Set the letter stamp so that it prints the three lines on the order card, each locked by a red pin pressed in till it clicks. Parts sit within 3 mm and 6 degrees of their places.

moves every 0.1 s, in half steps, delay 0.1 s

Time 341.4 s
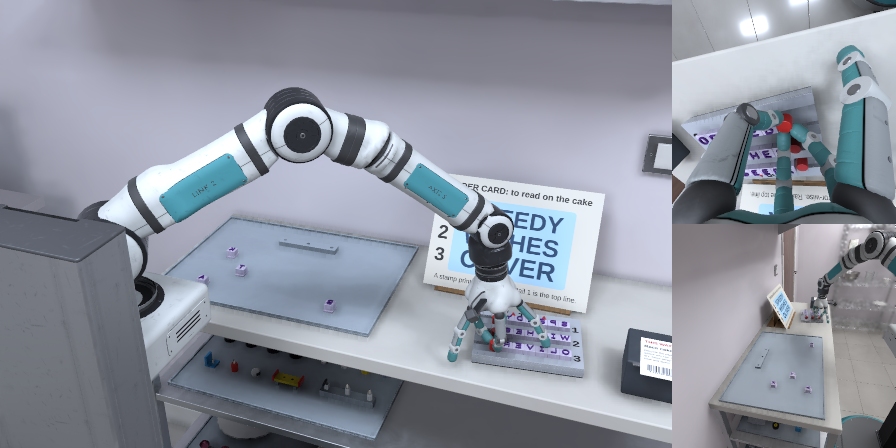C527 R574705531512599498495503600015t500485645i590471645m509513645r491512646l410471645e482587513

Rt500499500r500501500
Rm501501500r500501500
Rt500497500m502502500r499503500
Rt500493500i508498496m504505500r496506500l492498496
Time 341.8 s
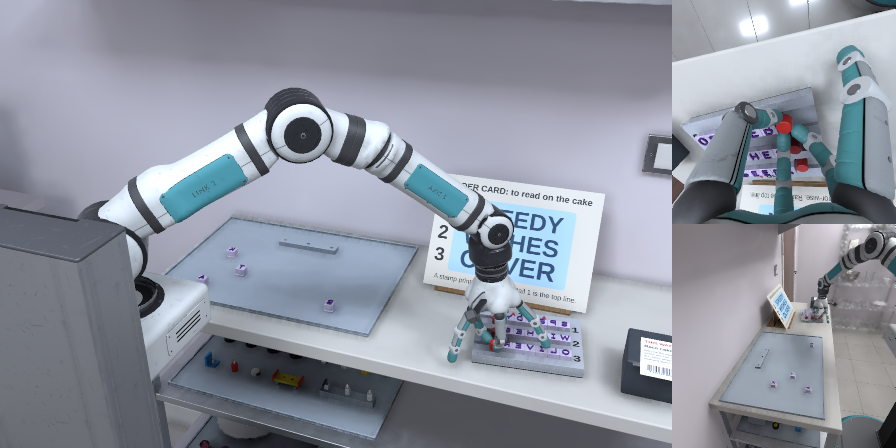C527 R574705531512599498495503600018t500483645i590470645m510514645r490514646l410471645e482588513

Rt500493501i513496492m504505501r496506500l487496493
Ri517495489l487496492
R497494500l488496491
R497488500i510497492m501501501r499501501l489496491
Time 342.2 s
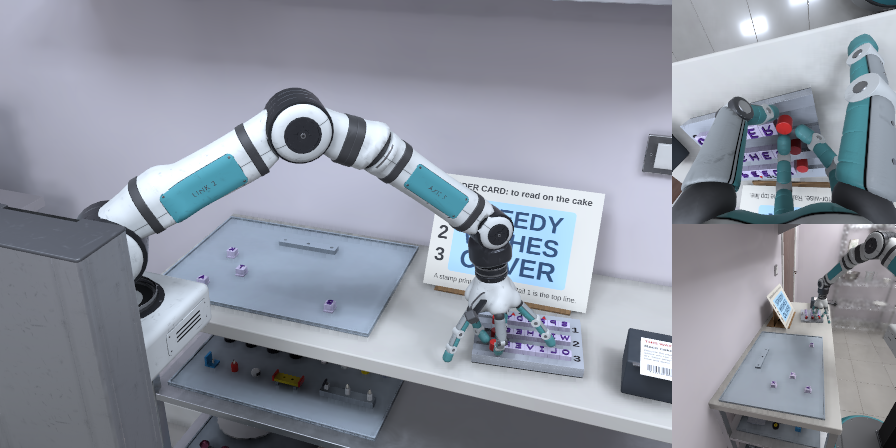C527 R573705530512599498495503600031t500476646i602467638m514519646r486519646l399468639e482588513

R498482499502502501500i506498495l492497494
R498480499503512505500
R500482497504524511500i502499498l498499498
R500484497504530514500
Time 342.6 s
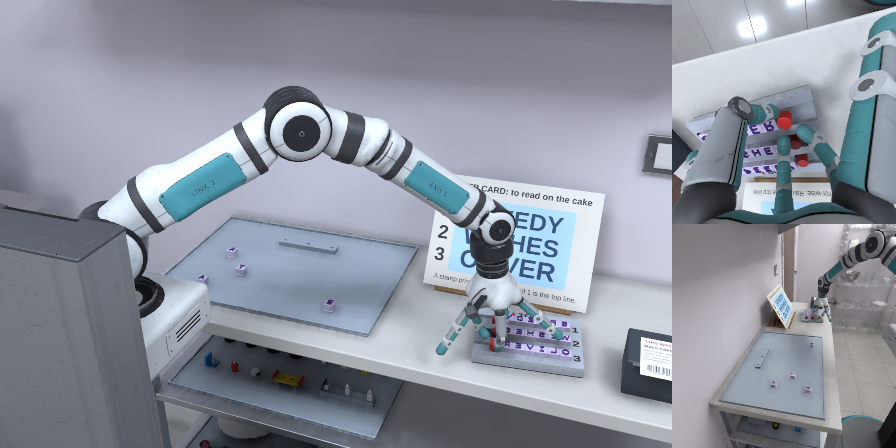C527 R573702531509600499501501600034t500475646i612464630m515520647r485521647l388464630e482588513

R500486500504528514500l499500499
R498490499502518510500l496499497
R498494499501508506500l496499496
Rl498499498
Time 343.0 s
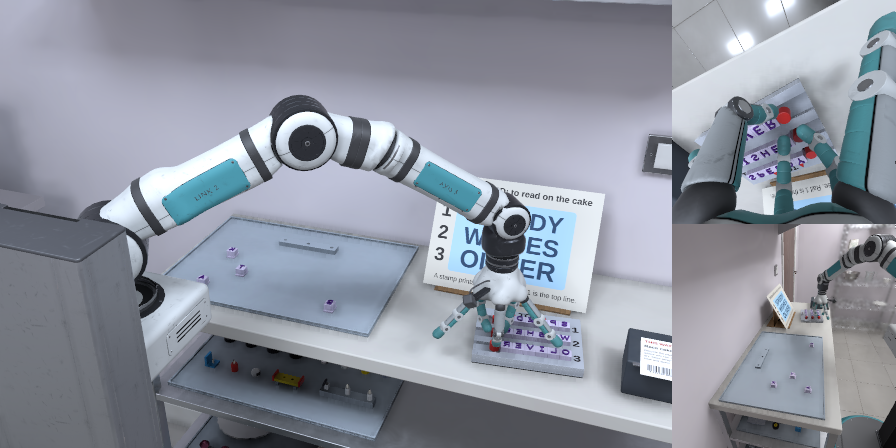C527 R574700531501600500517500598034t500475646i612464630m515520647r485521647l389464631e484591512

hold
hold
R498498499t500503500m498497500r502497500
R500500497t500506500m496494500r505494500
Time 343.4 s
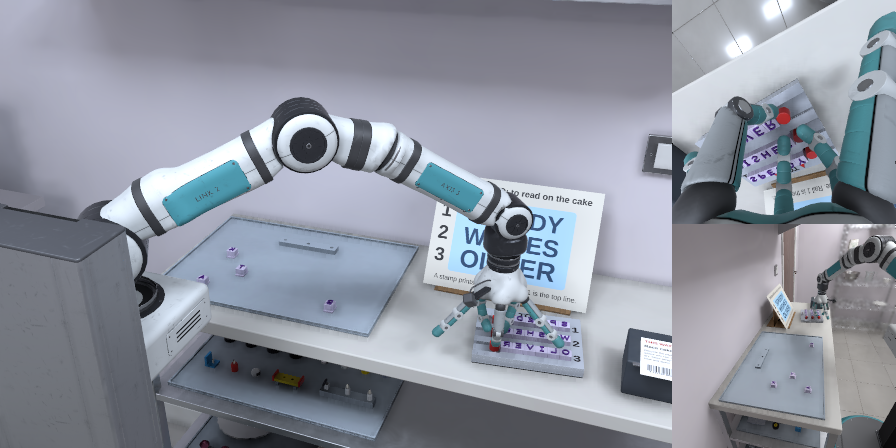C527 R574700531500600500518500598033t500476646i612464630m514520647r485520647l387463629e484591512

R500502497t500509500m494492500r506492500
R498502499t500510500m494491499r505493499
R497502500t500504498m497496498r503495498l501501501
R496502499t500501500m499499500r501498500l500501500
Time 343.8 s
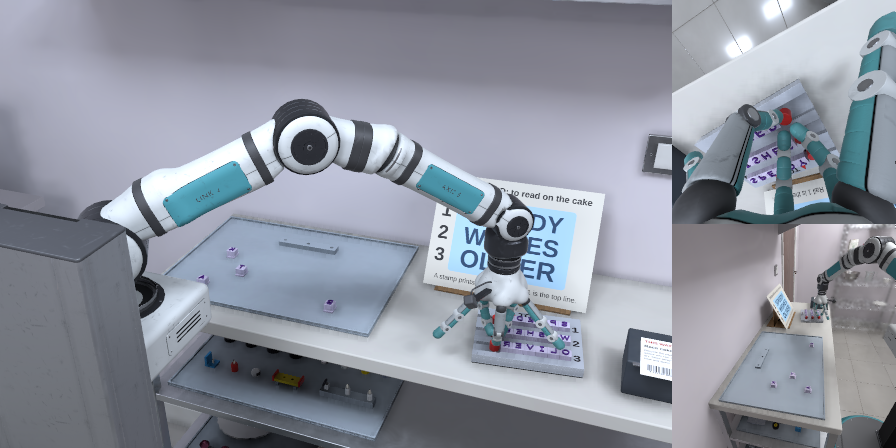C527 R574701530500600500518500598014t500486647i612464630m509512647r491513647l387463629e485592512

R497504497t500502500m499498500r502497500
R497504497t500504498m498497498r502497498l501500500
R498506499t500511494i498501502m494491494r506492494l506501505
R497506500t500501501i501500499m499499501r501499501l499499500
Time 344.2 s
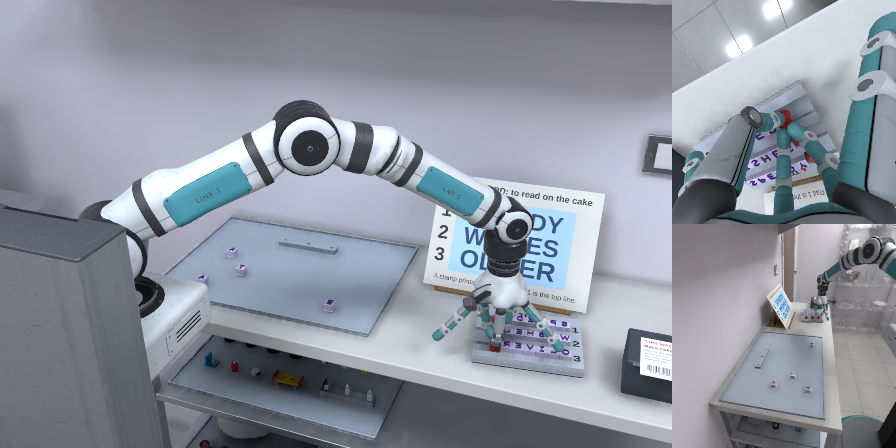C527 R574702530500600500518500598007t500489645i612464630m507509645r493509645l388464630e485592512

R496506499t500500501i500500499m499500500r502499500l499500500
R494510498t500499500i499500500m499501500r502499499l501501501
R493516497t500503498i498501502m498498499r504497497l506502505
R491522498i497501503r505496497
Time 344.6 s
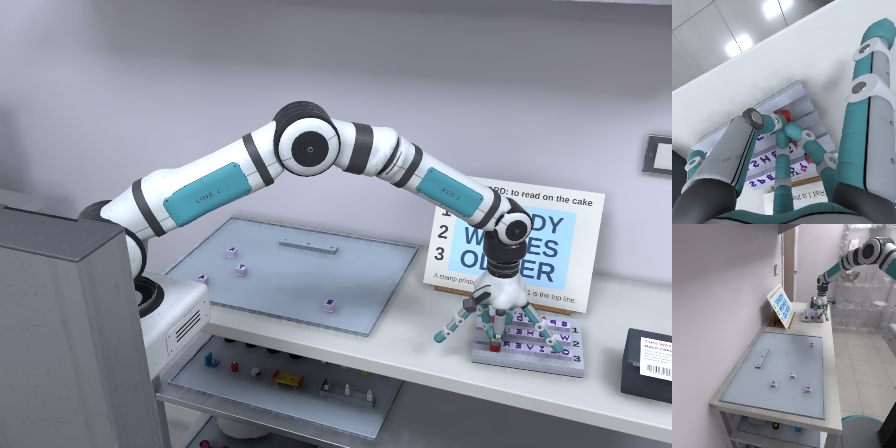C527 R574703531500600500518500598002t500492644i608465634m505506643r492507645l390465632e485593512

R490524497t500504499i498501502m498498500l506502505
R491526495t500504498m498498499r506497497l506502505
Rt500505498i498500501m497498499r506496497l506502504
R491524495t500505497i498500501m496497498r507495497
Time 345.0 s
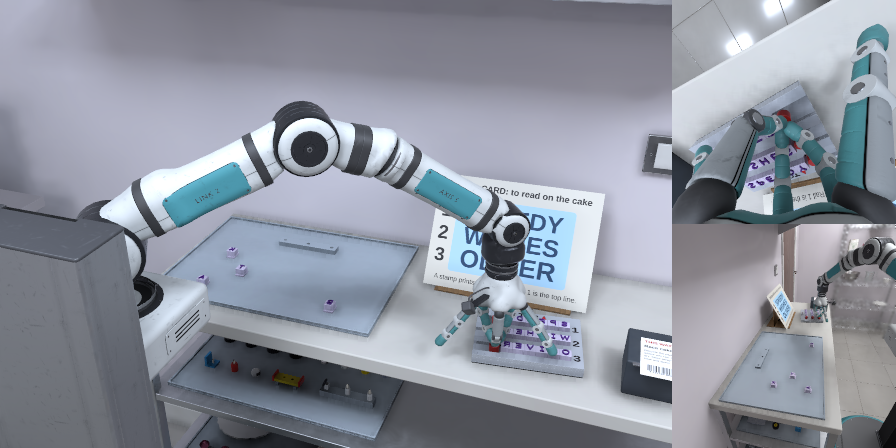C527 R574704531501600500518499598000t500493644i605466636m505505643r492506644l397467638e485593513

Rt500506496i498501501r507495496l504501502
Ri499500500l506502504
Rt500504497i501500499l507502504
Rt500504498i502499499r506496497l507502504
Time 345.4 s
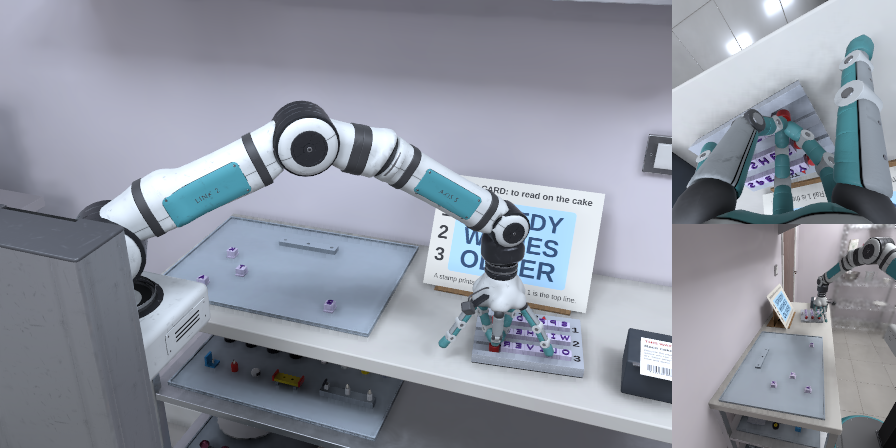C527 R574704531502600501518499598000t500494643i598468641m505504643r492506644l404469641e485593513

R492522494i503499498
R494512495t500505497r507496496l504501502
R497500495l502501501
R497490495t500499499i504499497m499501500r504500498l495499497
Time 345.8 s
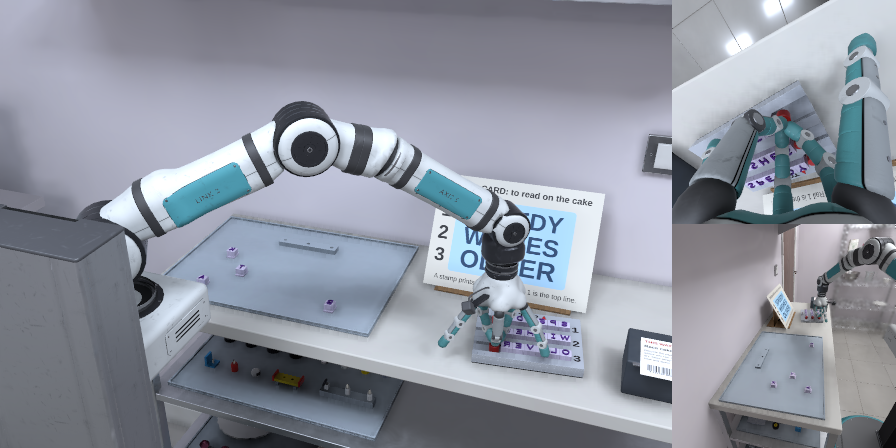C527 R574704531501600500518499598000t500494643i600467640m505505643r493506645l410471645e485593513

R497482495t500490502i509497493m505509502r498507501l487496492
R495478496500502500500t500483504i510497492m508513503r494512502l482494488
R496482499t500485503i510497492m508513503r493512502l485495489
R497488500i505498495l489496491
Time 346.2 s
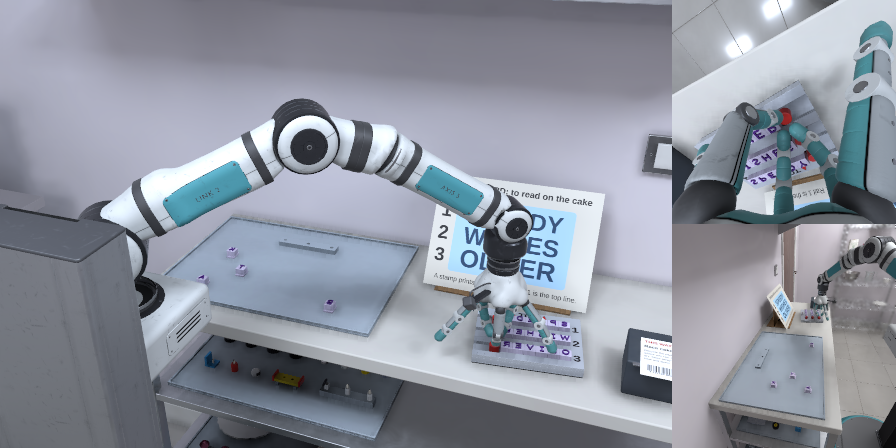C527 R573701530500600500519500598020t500481646i608465633m511514646r490514646l396466636e485592512

Ri503499497
Ri503499497r499501500
R498496499
hold
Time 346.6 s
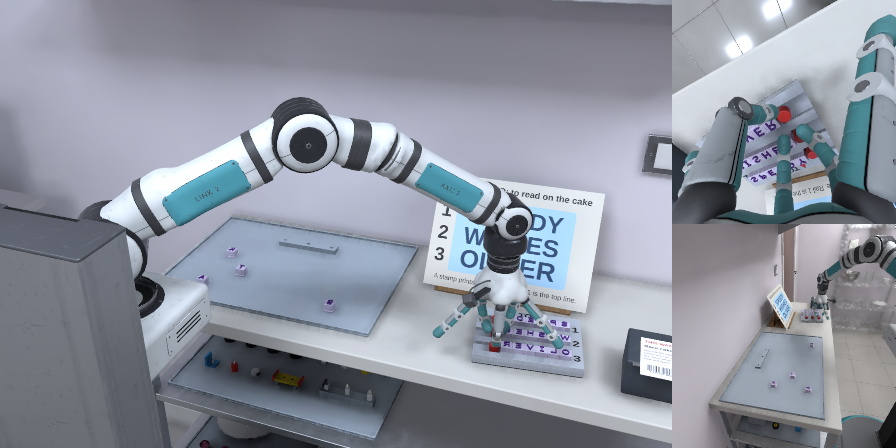C527 R574700530500600500519500598032t500476646i611464631m514519647r486519647l388464630e484591512

hold
hold
R496492499
R496482499
R497462497
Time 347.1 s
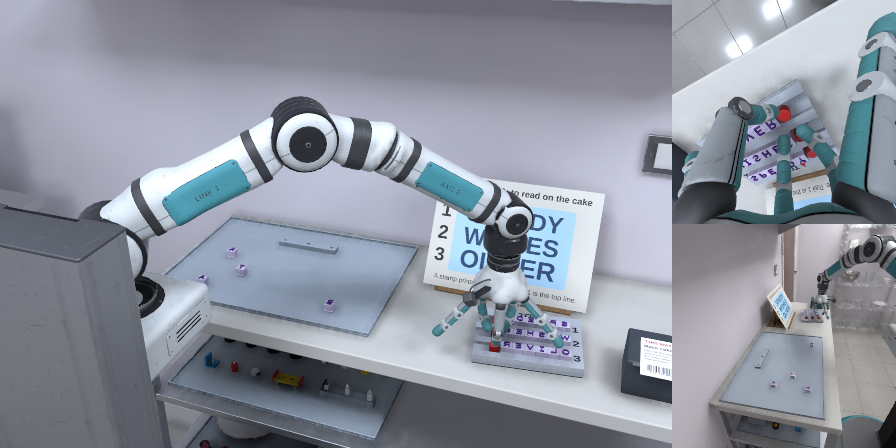C527 R573699530500600500519500598032t500476646i611464631m515520647r486519647l388463629e484591512

R494444495
R484430485
R474430471
R466442462
